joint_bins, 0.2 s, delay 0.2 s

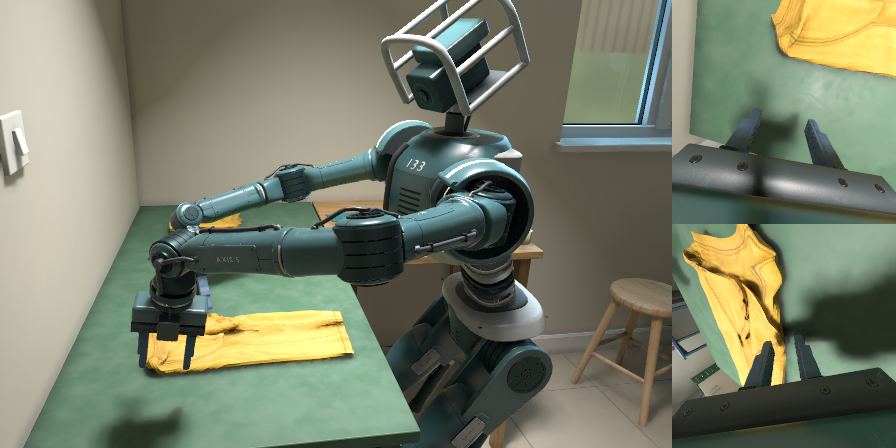R joints 71 23 -78 59 110 -76 10, 541 -60 33, -20 57 -80, 25 -76 -60, 28. L joints 97 43 -108 78 102 -65 -55, 581 246 94, 17 -17 -97, -99 -6 -16, 58. Torso joints 314. Base. Camera 436 1079 616, -15 -93 -33, -99 15 3

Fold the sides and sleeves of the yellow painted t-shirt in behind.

126 129 129 130 129 130 130 64 128 128 128 128 128 128 128 135 128 128 128 128
